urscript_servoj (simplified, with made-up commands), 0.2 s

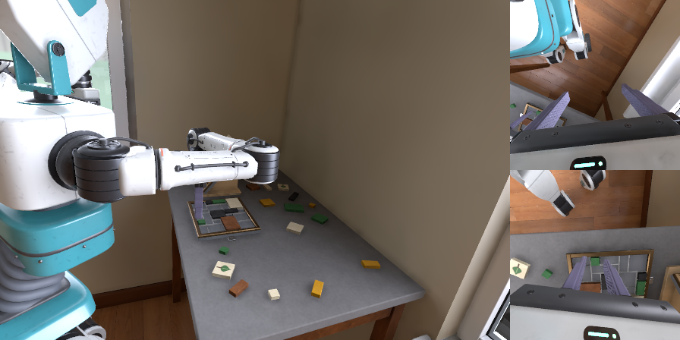R joints 89 34 -93 108 -92 87 -59, 423 -115 67, 1 0 -100, 73 68 1, 42. L joints 126 65 -85 134 128 -105 75, 260 240 272, 0 0 -100, 0 100 0, 128. Torso joints 346. Base. Camera -201 -698 548, 80 48 -35, 54 -84 9
right: servoj([1.5487, 0.5918, -1.6225, 1.8770, -1.6128, 1.5117, -1.0296])
right: rq_move(171)
left: servoj([2.1991, 1.1280, -1.4809, 2.3320, 2.2399, -1.8347, 1.3093])
left: rq_move(0)
set_torso([0.346])
set_base([0.000, 0.000, 0.0000])

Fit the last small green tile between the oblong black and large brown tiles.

right: servoj([1.5311, 0.7998, -1.6282, 2.0099, -1.6348, 1.5047, -0.8930])
set_base([0.000, 0.000, -0.0001])
